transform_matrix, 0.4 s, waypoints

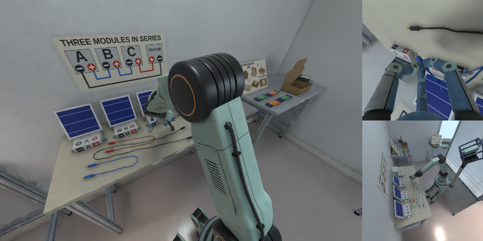R 505 -227 965, 29 -59 -76, 77 61 -19, 1, tips 0 -4 139, 11 2 143, -10 2 143. Base. Camera 38 149 1443, 54 -55 -63, -71 -70 0
matrix: -0.575 0.767 0.285 0.505 0.525 0.614 -0.589 -0.227 -0.627 -0.189 -0.756 0.965; gripper: 0.001; thumb: 0.000 -0.004 0.139; index: 0.011 0.002 0.143; middle: -0.010 0.002 0.143
base: 0.000 0.000 0.000

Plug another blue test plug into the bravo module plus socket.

matrix: -0.218 0.887 0.408 0.539 0.760 0.417 -0.499 -0.134 -0.613 0.201 -0.764 0.976; gripper: 0.019; thumb: 0.000 0.008 0.131; index: -0.018 -0.011 0.118; middle: 0.019 -0.011 0.118
